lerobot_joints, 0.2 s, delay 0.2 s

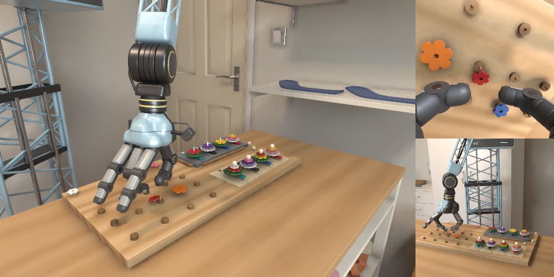R joints 0 78 -25 100 77 18 17, 599 -251 59, -3 -13 -99, -17 -98 13, 32, tips 0 -28 158, 30 124 157, 0 26 160, -30 124 157. Torso joints 881. Camera 895 -757 373, -28 90 -32, 95 30 -1
{"j1.pos": 0.1, "j2.pos": 77.6, "j3.pos": -25.3, "j4.pos": 100.4, "j5.pos": 77.3, "j6.pos": 17.7, "j7.pos": 17.0, "grip.pos": 21, "thumb_x.pos": 0.0, "thumb_y.pos": -28.5, "thumb_z.pos": 158.1, "index_x.pos": 30.3, "index_y.pos": 123.8, "index_z.pos": 157.3, "middle_x.pos": 0.0, "middle_y.pos": 26.5, "middle_z.pos": 160.0, "ring_x.pos": -30.3, "ring_y.pos": 124.1, "ring_z.pos": 157.1, "t1.pos": 881.0}

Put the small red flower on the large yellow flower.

{"j1.pos": 0.3, "j2.pos": 78.9, "j3.pos": -24.9, "j4.pos": 99.1, "j5.pos": 77.4, "j6.pos": 17.5, "j7.pos": 17.4, "grip.pos": 21, "thumb_x.pos": 0.0, "thumb_y.pos": -28.4, "thumb_z.pos": 158.2, "index_x.pos": 30.3, "index_y.pos": 123.8, "index_z.pos": 157.2, "middle_x.pos": 0.0, "middle_y.pos": 25.7, "middle_z.pos": 159.9, "ring_x.pos": -30.3, "ring_y.pos": 123.8, "ring_z.pos": 157.0, "t1.pos": 881.0}
